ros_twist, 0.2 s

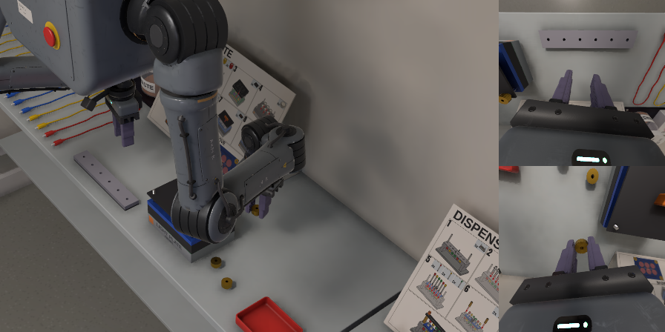R 304 -144 120, 1 1 -100, -35 94 1, 24. L 202 239 130, 0 -1 -100, 18 98 -1, 36. Base. Camera -609 -1149 1381, 51 58 -64, 77 -63 4

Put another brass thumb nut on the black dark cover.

right_twist: {linear: {x: -0.070, y: 0.093, z: 0.096}, angular: {x: -0.02, y: -0.03, z: 0.78}}
right_gripper: {position: 0.000}
left_twist: {linear: {x: 0.000, y: 0.000, z: 0.000}, angular: {x: 0.00, y: 0.00, z: 0.00}}
left_gripper: {position: 0.036}
cmd_vel: {linear: {x: 0.000, y: 0.000}, angular: {z: 0.00}}
